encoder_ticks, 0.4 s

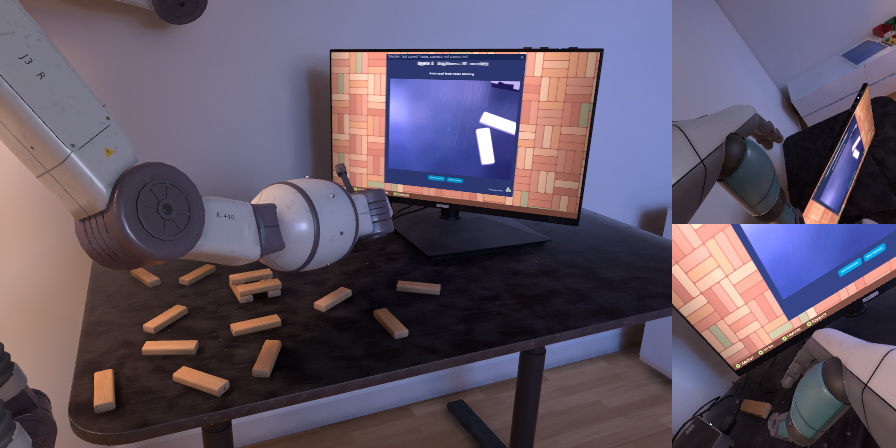R joints 34 10 -29 61 87 -38 -4, 745 73 40, -11 88 -47, 99 12 0, 25, tips 21 27 153, 22 89 154, 9 54 93. L joints 81 13 -38 83 32 -106 36, 815 33 599, 0 0 -100, -100 0 0, 119, tips 21 14 152, 30 -130 154, 6 -130 154. Torso joints 567. Camera 142 -918 424, 47 82 -32, 86 -50 -1
2432,2164,1715,2739,3041,1620,2002,25,21,27,153,22,89,154,9,54,93,2969,2194,1615,2997,2413,845,2462,119,21,14,152,30,-130,154,6,-130,154,567

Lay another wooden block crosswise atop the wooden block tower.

2435,2156,1722,2721,3052,1621,1983,25,22,26,153,22,89,155,9,55,92,2969,2194,1616,2996,2413,846,2461,119,21,13,152,30,-130,154,6,-130,154,567
